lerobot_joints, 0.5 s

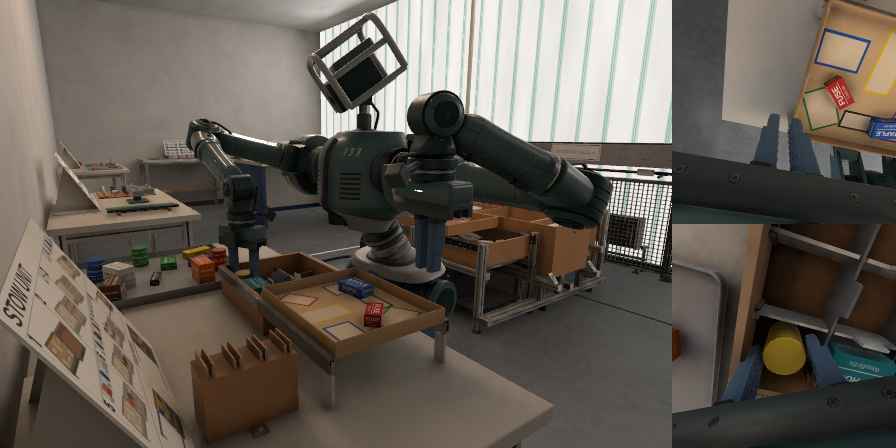R joints 109 25 -116 118 -82 67 65, 354 -65 839, 0 0 -100, -39 92 0, 49. L joints 139 96 -113 117 -82 115 18, 302 447 985, 0 0 -100, -10 -100 0, 12. Torso joints 304. Base. Camera 769 824 1169, -60 -77 -21, -79 62 -1
{"right_j1.pos": 108.6, "right_j2.pos": 24.7, "right_j3.pos": -115.7, "right_j4.pos": 118.3, "right_j5.pos": -82.4, "right_j6.pos": 66.6, "right_j7.pos": 65.3, "right_grip.pos": 44, "left_j1.pos": 139.1, "left_j2.pos": 96.0, "left_j3.pos": -113.0, "left_j4.pos": 117.1, "left_j5.pos": -81.8, "left_j6.pos": 114.9, "left_j7.pos": 18.3, "left_grip.pos": 11, "t1.pos": 303.5, "forward.pos": 0.0, "left.pos": 0.0, "turn_left.pos": 0.0}

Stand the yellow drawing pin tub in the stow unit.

{"right_j1.pos": 112.4, "right_j2.pos": 26.9, "right_j3.pos": -112.2, "right_j4.pos": 118.8, "right_j5.pos": -77.1, "right_j6.pos": 70.7, "right_j7.pos": 61.2, "right_grip.pos": 44, "left_j1.pos": 139.1, "left_j2.pos": 96.0, "left_j3.pos": -112.9, "left_j4.pos": 117.1, "left_j5.pos": -81.8, "left_j6.pos": 114.9, "left_j7.pos": 18.4, "left_grip.pos": 11, "t1.pos": 303.4, "forward.pos": 0.0, "left.pos": 0.0, "turn_left.pos": 0.0}
